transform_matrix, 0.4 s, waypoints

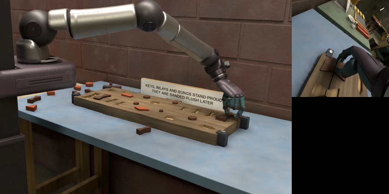R 663 -369 68, 1 0 -100, 8 -100 0, 25, tips 15 26 124, 24 66 126, 6 67 125, -10 40 66, -21 39 59. Base. Camera -400 -976 444, 67 69 -27, 72 -69 3
matrix: 0.997 0.078 0.008 0.663 0.078 -0.997 0.001 -0.369 0.008 -0.001 -1.000 0.068; gripper: 0.025; thumb: 0.015 0.026 0.124; index: 0.024 0.066 0.126; middle: 0.006 0.067 0.125; ring: -0.010 0.040 0.066; little: -0.021 0.039 0.059
base: 0.000 0.000 0.000

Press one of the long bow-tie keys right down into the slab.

matrix: 0.997 0.077 0.005 0.659 0.077 -0.997 0.000 -0.367 0.005 0.000 -1.000 0.047; thumb: 0.015 0.026 0.125; ring: -0.010 0.040 0.065; little: -0.021 0.039 0.060
